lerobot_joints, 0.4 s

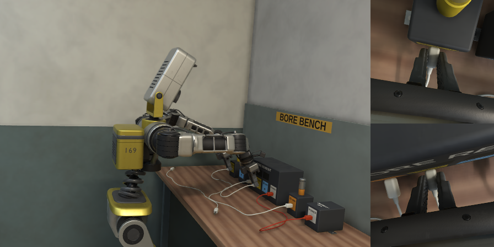R joints 89 -5 -105 56 -105 66 -112, 589 58 55, 42 0 -91, 0 -100 0, 15. L joints 99 53 -118 79 -93 48 -151, 589 363 53, 42 0 -91, 0 -100 0, 15. Torso joints 412. Base. Camera -291 -1436 560, 31 94 -13, 95 -30 6
{"right_j1.pos": 89.3, "right_j2.pos": -5.0, "right_j3.pos": -105.3, "right_j4.pos": 56.2, "right_j5.pos": -105.4, "right_j6.pos": 65.8, "right_j7.pos": -112.3, "right_grip.pos": 14, "left_j1.pos": 98.6, "left_j2.pos": 53.2, "left_j3.pos": -117.8, "left_j4.pos": 78.7, "left_j5.pos": -93.0, "left_j6.pos": 48.1, "left_j7.pos": -150.7, "left_grip.pos": 14, "t1.pos": 411.9, "forward.pos": 0.0, "left.pos": 0.0, "turn_left.pos": 0.0}

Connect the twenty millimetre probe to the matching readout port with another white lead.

{"right_j1.pos": 89.3, "right_j2.pos": -5.2, "right_j3.pos": -105.2, "right_j4.pos": 55.9, "right_j5.pos": -105.2, "right_j6.pos": 66.0, "right_j7.pos": -112.5, "right_grip.pos": 33, "left_j1.pos": 98.6, "left_j2.pos": 53.3, "left_j3.pos": -117.9, "left_j4.pos": 78.9, "left_j5.pos": -93.1, "left_j6.pos": 48.0, "left_j7.pos": -150.5, "left_grip.pos": 33, "t1.pos": 412.1, "forward.pos": -0.9, "left.pos": -0.2, "turn_left.pos": 0.0}
